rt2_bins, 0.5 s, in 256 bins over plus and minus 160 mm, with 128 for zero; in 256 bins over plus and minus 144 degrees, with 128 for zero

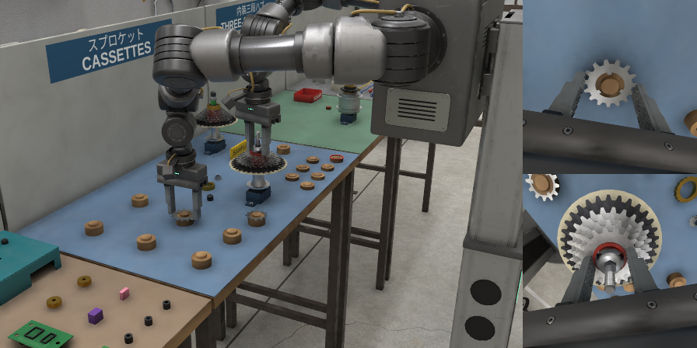R 468 9 141, 0 0 -100, 97 -25 0, 40. L 561 209 31, 0 0 -100, 100 4 0, 60. Base. Camera -190 1253 648, 43 -82 -38, -89 -46 0

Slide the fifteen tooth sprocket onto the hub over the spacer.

0 128 128 127 128 128 128 129 128 128 128 128 128 128 139 128 128 128
